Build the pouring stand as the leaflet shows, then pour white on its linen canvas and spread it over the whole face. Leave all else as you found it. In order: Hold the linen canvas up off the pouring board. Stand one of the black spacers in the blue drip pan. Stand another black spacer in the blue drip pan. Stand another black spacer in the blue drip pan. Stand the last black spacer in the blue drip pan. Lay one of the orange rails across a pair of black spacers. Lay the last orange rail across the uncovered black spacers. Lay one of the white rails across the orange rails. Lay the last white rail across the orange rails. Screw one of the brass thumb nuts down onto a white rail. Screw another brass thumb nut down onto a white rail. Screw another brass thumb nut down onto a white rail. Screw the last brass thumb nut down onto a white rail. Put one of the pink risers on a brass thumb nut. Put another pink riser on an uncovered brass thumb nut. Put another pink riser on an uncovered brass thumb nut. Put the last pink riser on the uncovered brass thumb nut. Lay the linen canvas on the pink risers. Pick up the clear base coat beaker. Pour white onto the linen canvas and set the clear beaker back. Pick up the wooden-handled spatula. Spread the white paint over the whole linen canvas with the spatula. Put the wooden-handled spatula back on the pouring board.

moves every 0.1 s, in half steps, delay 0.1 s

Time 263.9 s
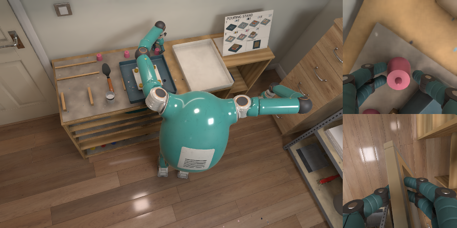C562 R709875470500600500477500597008t500487644i512513645m488511646e712769412 L517859566500600500576500435038t500528645i512473646m488472647e492794496

Lt500495500i500504500m500505500
Lt500495500i500504500m500505500
Lt500501500i500504500m500505500
Lt500496499i500502500m500503499
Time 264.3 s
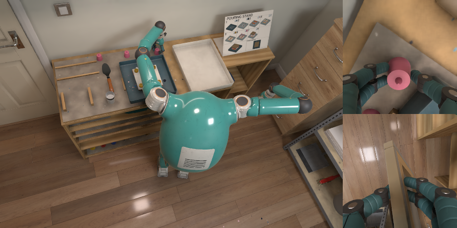C562 R709875470500600500477500597008t500487644i512513645m488511646e712769412 L517859566500600500576500435031t500524646i512476646m488476647e492794496

Lt500490497i500506499m500506498
Lt500483494i500509497m500510497
L499488498t500483494i500511496m500511496
L498468494t500484494i500513496m500513496
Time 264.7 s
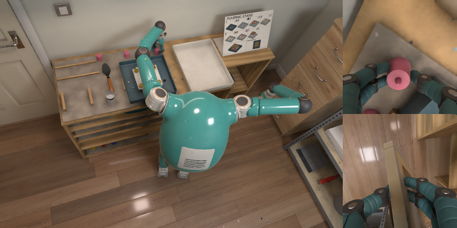C562 R709875470500600500477500597008t500487644i512513645m488511646e712769412 L517859566500600500576500435028t500522645i512477646m488477647e492794496

L495444481
L491424454e438450477
L485426427
L478452403498498501500
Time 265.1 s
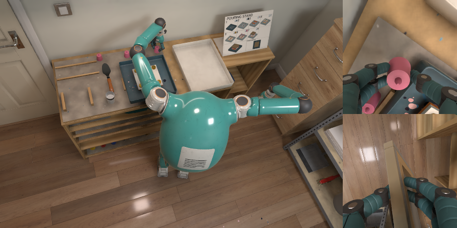C562 R709875470500600500477500597008t500487644i512513645m488511646e712769412 L516846559500600501576501435028t500522645i512477646m488477646e485788493

L475478390
L474492381497498499500
L476498379
L476500381499498498500
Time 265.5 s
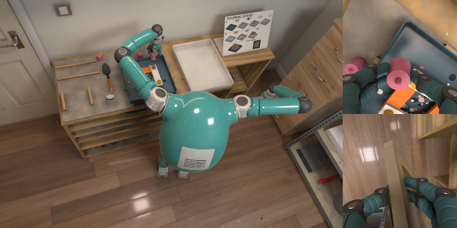C562 R709875470500600500477500597008t500487644i512513645m488511646e712769412 L511841535500600501577501436028t500522645i512477646m488477646e465782480

L479504399
L486512428497498499500
L491516459
L496512484
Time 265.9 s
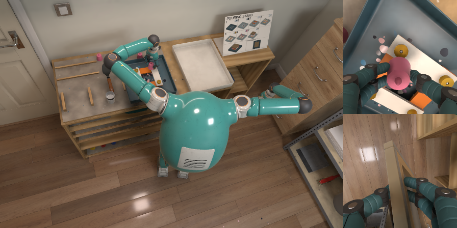C562 R709875470500600500477500597008t500487644i512513645m488511646e712769412 L507843516500600500578500437028t500522645i512477646m488477646e452779467

hold
hold
hold
L509502512
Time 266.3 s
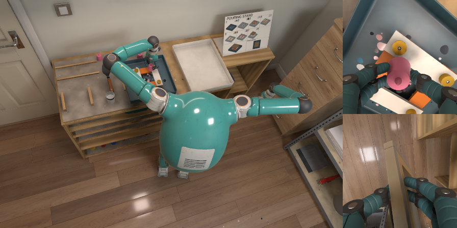C562 R709875470500600500477500597008t500487644i512513645m488511646e712769412 L507843515500600500578500437028t500522645i512477646m488477646e451779466

L517504523
L524508529
L525508531
L519514523e519504523
